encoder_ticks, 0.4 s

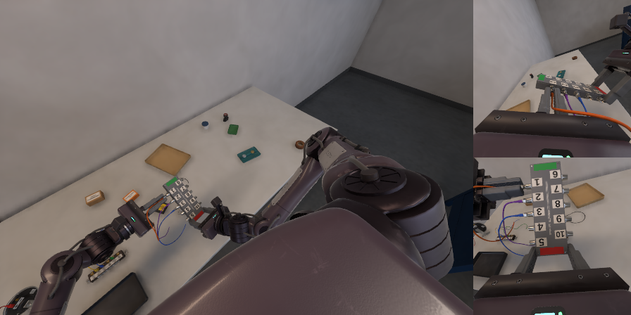R joints 47 48 -123 112 48 -37 67, 401 -82 176, 75 36 -55, 30 -93 -21, 60. L joints 12 27 -28 86 -48 14 169, 498 -4 261, 29 -94 -20, -88 -18 -43, 7. Torso joints 940. Camera 116 -46 845, 50 -38 -78, -60 -80 0
2584,2592,648,3322,2595,1631,2814,60,2188,2358,1728,3024,1498,2210,3974,7,940

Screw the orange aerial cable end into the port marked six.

2582,2591,646,3321,2603,1634,2809,50,2188,2358,1728,3023,1497,2211,3974,0,940
